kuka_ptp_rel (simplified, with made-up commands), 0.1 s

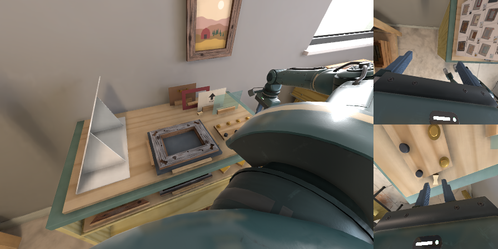R joints 70 100 -95 63 105 -70 -95, 226 -732 65, 0 0 -100, 83 -56 0, 30. L joints 112 35 -79 59 97 -99 -6, 596 253 416, 29 -19 -94, -56 -83 -1, 110. Torso joints 448. Base. Head -45 42. Camera 88 -59 522, 52 -53 -67, -71 -71 0

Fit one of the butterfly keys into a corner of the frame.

R: PTP_REL {A1 -0.28, A2 -0.54, A3 -0.58, A4 -0.67, A5 0.63, A6 0.39, A7 -0.08}
